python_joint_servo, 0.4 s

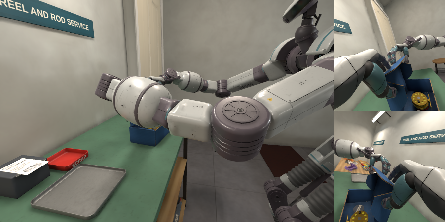R joints 84 40 -47 89 104 -42 -26, 849 -63 1035, 14 62 -78, 56 60 58, 71, tips 21 12 153, 30 104 155, 6 103 154. L joints 93 36 -54 70 129 -60 -52, 869 85 1036, -5 -63 -77, -36 73 -58, 71, tips 21 -12 153, 30 -104 154, 6 -103 154. Torso joints 424. Base. Camera 518 856 1211, 23 -94 -27, -97 -23 -1
right.servo_j([1.459, 0.702, -0.825, 1.556, 1.817, -0.733, -0.447])
right.gripper.move(0.071)
right.move_thumb(0.021, 0.012, 0.153)
right.move_index(0.030, 0.104, 0.155)
right.move_middle(0.006, 0.103, 0.154)
left.servo_j([1.619, 0.630, -0.945, 1.220, 2.246, -1.048, -0.908])
left.gripper.move(0.071)
left.move_thumb(0.021, -0.012, 0.153)
left.move_index(0.030, -0.104, 0.154)
left.move_middle(0.006, -0.103, 0.154)
torso.move(0.424)
base.move(0.000, 0.000, 0.000)

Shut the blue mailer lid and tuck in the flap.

right.servo_j([1.389, 0.666, -0.751, 1.520, 2.008, -0.866, -0.722])
right.gripper.move(0.069)
right.move_thumb(0.021, 0.013, 0.153)
right.move_index(0.030, 0.103, 0.155)
left.servo_j([1.578, 0.598, -0.898, 1.163, 2.328, -1.230, -1.066])
left.gripper.move(0.070)
left.move_thumb(0.022, -0.012, 0.153)
left.move_index(0.030, -0.103, 0.154)
